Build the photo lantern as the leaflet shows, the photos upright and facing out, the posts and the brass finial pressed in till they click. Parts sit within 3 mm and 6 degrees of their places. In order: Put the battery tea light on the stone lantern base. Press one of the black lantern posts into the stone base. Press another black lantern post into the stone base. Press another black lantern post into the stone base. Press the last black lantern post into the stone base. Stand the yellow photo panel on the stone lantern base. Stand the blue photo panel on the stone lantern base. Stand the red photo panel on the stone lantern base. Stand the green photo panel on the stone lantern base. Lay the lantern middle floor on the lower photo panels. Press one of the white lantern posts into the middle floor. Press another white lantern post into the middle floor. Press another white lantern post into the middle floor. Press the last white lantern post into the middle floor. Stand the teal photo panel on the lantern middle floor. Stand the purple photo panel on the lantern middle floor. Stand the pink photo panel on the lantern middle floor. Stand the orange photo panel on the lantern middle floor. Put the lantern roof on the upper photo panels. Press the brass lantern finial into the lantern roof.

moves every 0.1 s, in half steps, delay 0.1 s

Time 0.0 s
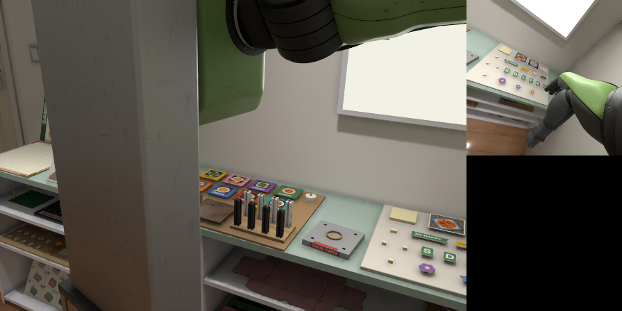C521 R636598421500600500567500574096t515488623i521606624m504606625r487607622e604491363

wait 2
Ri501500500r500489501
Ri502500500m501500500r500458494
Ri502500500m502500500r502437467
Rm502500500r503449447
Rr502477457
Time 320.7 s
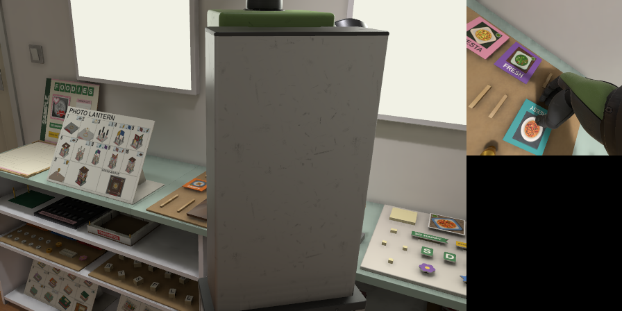C521 R546662585476590463544544578030t515524624i524570625m506569625r490540566e554582514

R506462505501500499500
R503458503501500499500
R501474499
hold
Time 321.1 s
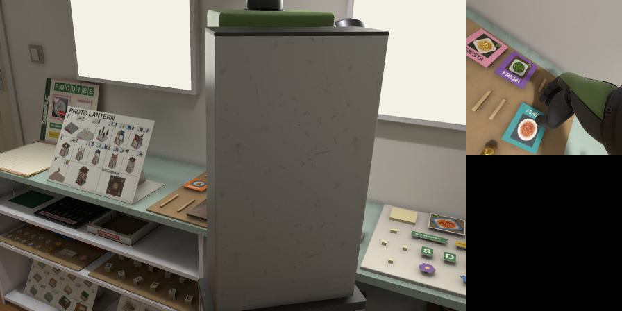C521 R547654586477591464545542579030t515524624i524570625m506569625r490540566e555584512

hold
hold
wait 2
R511486500503510500500t500491500i500509500m500509500
R525470499507520498500t500483500i500517500m500517500
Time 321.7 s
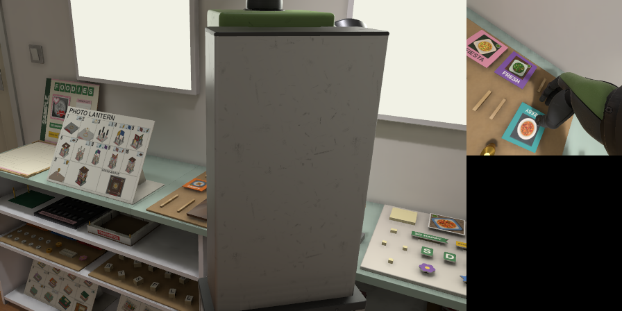C521 R547653586477591465545542579031t515524624i524570625m506570625r490540566e556585511

R542452496510532498500t500476500i500524500m500524500
R552438494514540500500t500477500i500524500m500524500
R562424490520544499500t500483500
R566416482524546498500
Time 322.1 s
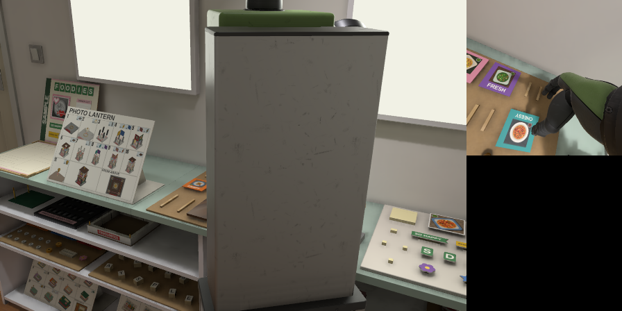C521 R556642586471594480564535569086t515497625i524599626m507597626r490540566e564591503

R570410478524546498500
R571408474525544496500
R571408471525540496500
R570408467525536494500
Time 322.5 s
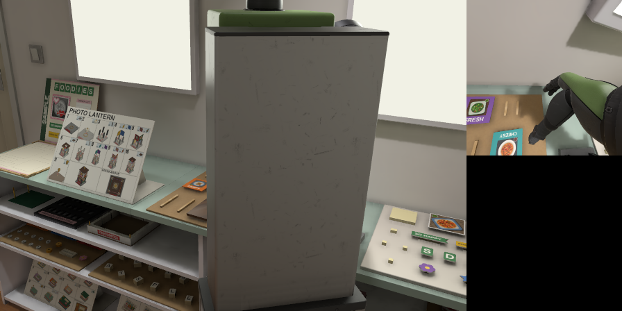C521 R571623582471595508584521549095t515492624i524602625m506601625r490540566e578594495

R571408465524532492500
R570408464522530491500
R567412461521528489500
R562418463519526488500
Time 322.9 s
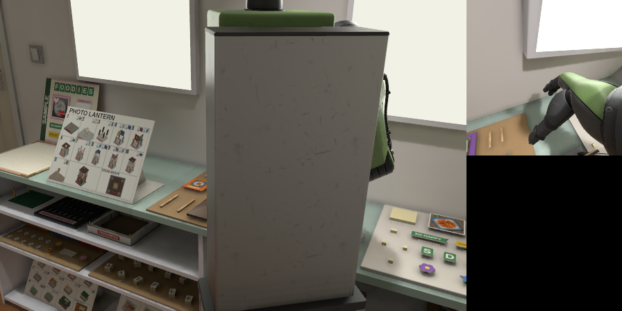C521 R584606577480593529594510533095t515492624i524602625m506601625r490540566e589592491

R550434470515520490500
R536452479510514493500
R519474488504508496500
hold
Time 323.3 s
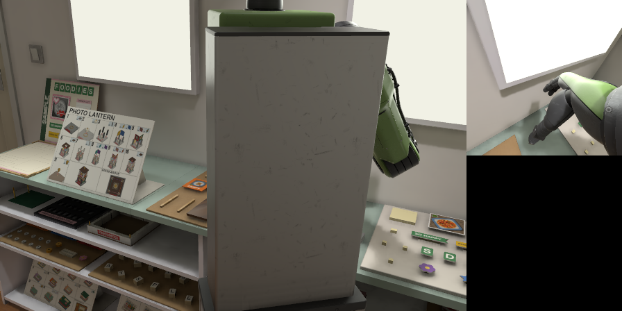C521 R596590570492590543598500518095t515492624i524602625m506601625r490540566e601587488

hold
hold
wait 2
B500500505
B500500514
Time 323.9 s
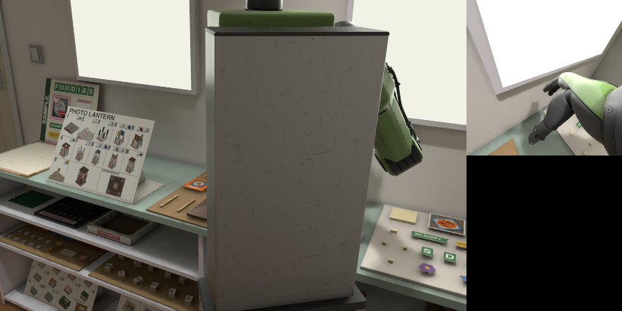C521 R596590570493590543598500517095t515492624i524602625m506601625r490540566e601587488

B500500526
R497500503 B500500536
B500500546
B500500555
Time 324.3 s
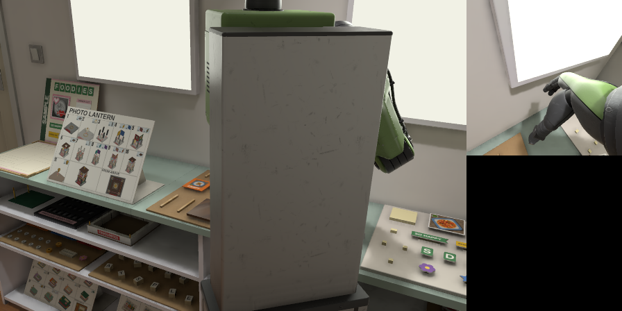C521 R584590577489590542597500526095t515492624i524602625m506601625r490540566e594587496

B500500562
R497498500 B500500568
B500500574
R497500499 B500500578
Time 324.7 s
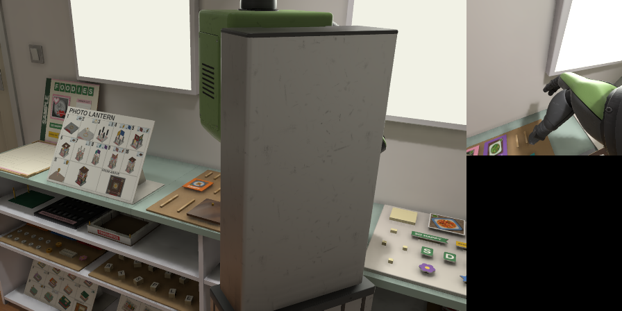C521 R554590586481590539590500544095t515492624i524602625m506601625r490540566e578587510

B500500580
B500500581
B500500581
B500500579
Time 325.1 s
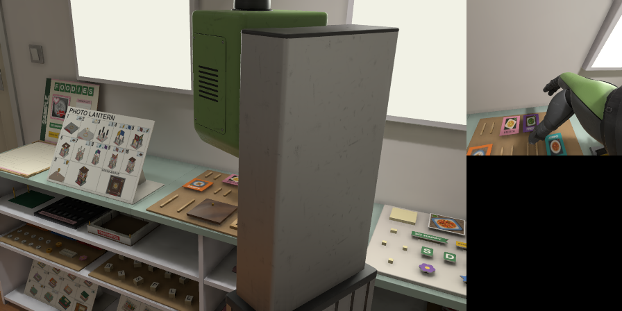C521 R514590590472590533577500564095t515492624i524602625m506601625r490540566e556587522

B500500575
B500500571
B500500565
B500500558
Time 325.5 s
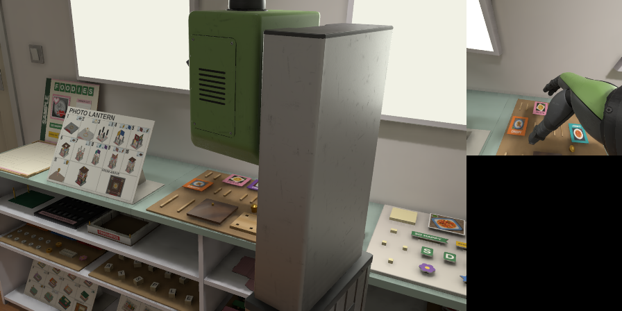C521 R478590585466590527561500579095t515492624i524602625m506601625r490540566e535587528

B500500549
B500500540
R502500500 B500500530
B500500520
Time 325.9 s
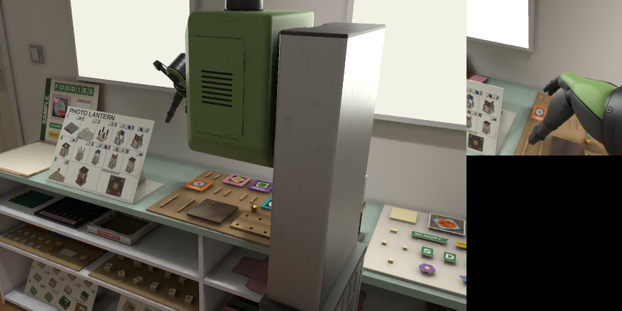C521 R456590578463590522550500587095t515492624i524602625m506601625r490540566e522587529

B500500509
R502500500 B504500502
B511500499
B520500499
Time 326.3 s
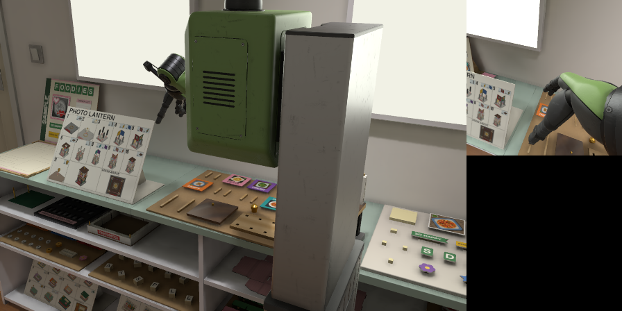C521 R452590577462590521548500588095t515492624i524602625m506601625r490540566e519587530

B529500500
R494502502 B538500500
B546500500
B553500500
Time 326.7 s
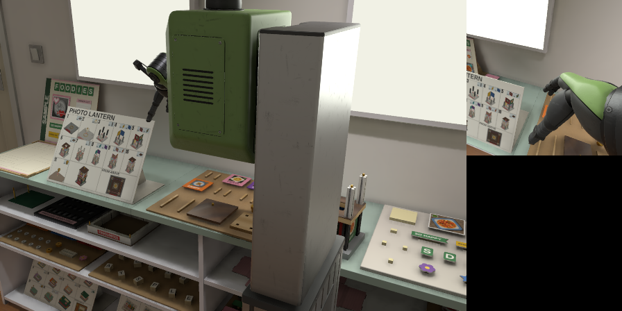C521 R440590583462590521548500588095t515492624i524602625m506601625r490540566e505587537

B559500500
B564500500
B567500500
B569500500
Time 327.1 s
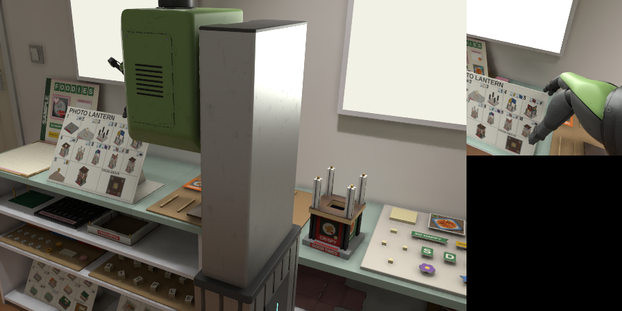C521 R417590595462590521548500588095t515492624i524602625m506601625r490540566e481587549

B571500500
B570500500
B569500500
B566500500
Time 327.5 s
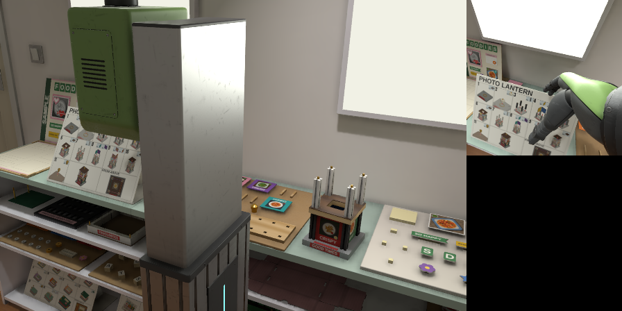C521 R390590608462590521548500588095t515492624i524602625m506601625r490540566e454587563

B563500500
B557500500
B551500500
B544500500
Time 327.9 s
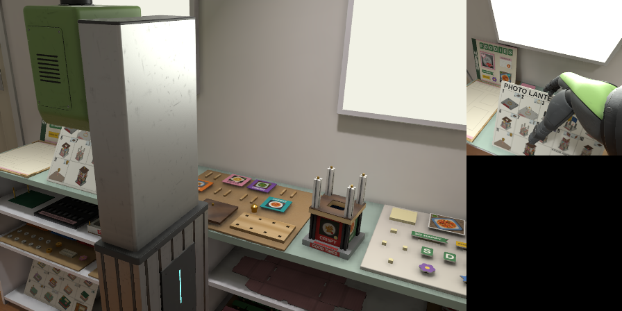C521 R366590620462590521548500588095t515492624i524602625m506601625r490540566e432587574

B536500500
B527500500
B518500500
B509500500
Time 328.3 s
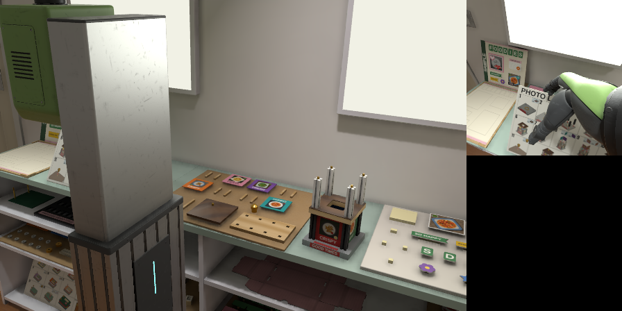C521 R353590627462590521548500588095t515492624i524602625m506601625r490540566e421587579

B502500497
B499500490
B500500479
B500500469
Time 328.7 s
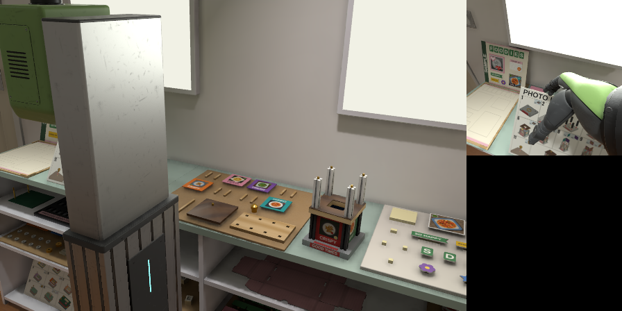C521 R356590628463590522549500587095t515492624i524602625m506601625r490540566e423587579

R500500502 B500500460
B500500452
B500500444
R502500500 B500500437
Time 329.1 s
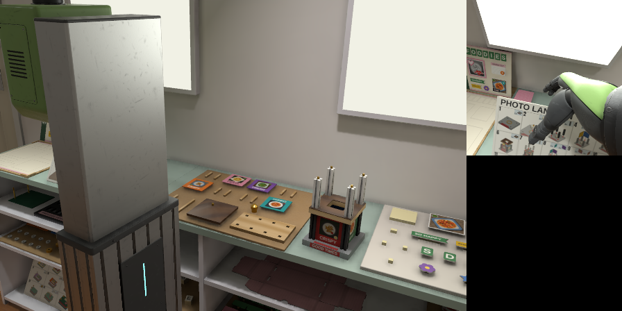C521 R375590635466590526560499580095t515492624i524602625m506601625r490540566e438586578

R502500500500500500500 B500500431
B500500426
B500500422
B500500419
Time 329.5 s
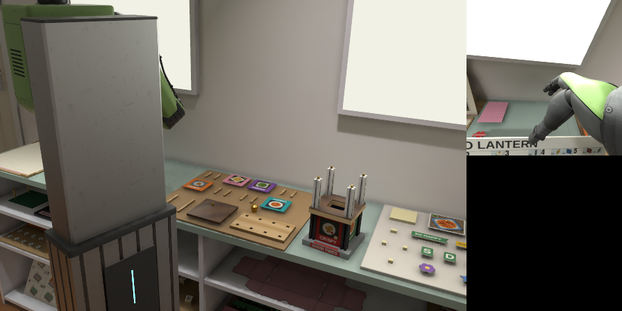C521 R410590640472590533575499566095t515492624i524602625m506601625r490540566e460586571

B500500418
B500500417
B500500418
B500500420
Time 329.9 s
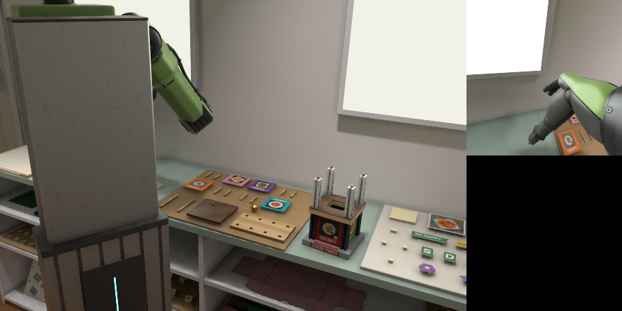C521 R450590637481590539589499546095t515492624i524602625m506601625r490540566e482586558

B500500423
B500500427
B500500433
B500500439
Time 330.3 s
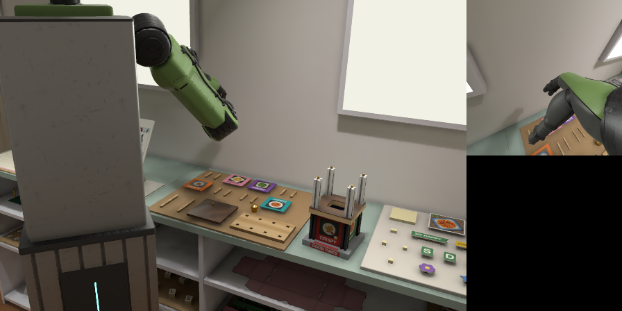C521 R486590626490590542597499524095t515492624i524602625m506601625r490540566e498586542

B500500446
B500500454
B500500463
R499500502 B500500473
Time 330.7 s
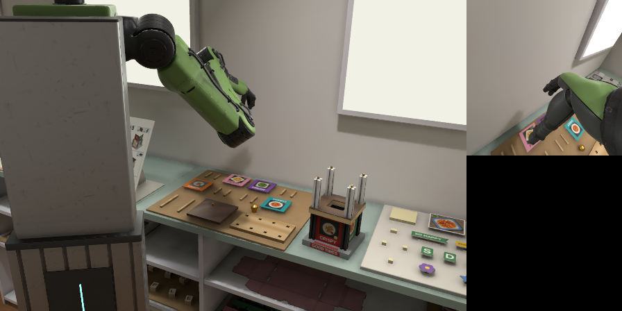C521 R506590615496590543599499511095t515492624i524602625m506601625r490540566e505586532

B500500482
R497500500 B500500492
hold
hold
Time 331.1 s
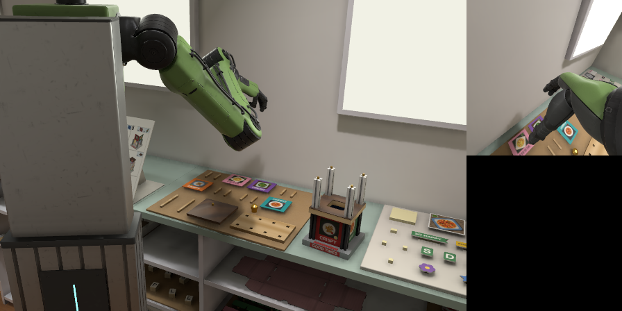C521 R514590609498590543600500505095t515492624i524602625m506601625r490540566e509587527

hold
hold
R508520486500506500500
R518544469497514500500
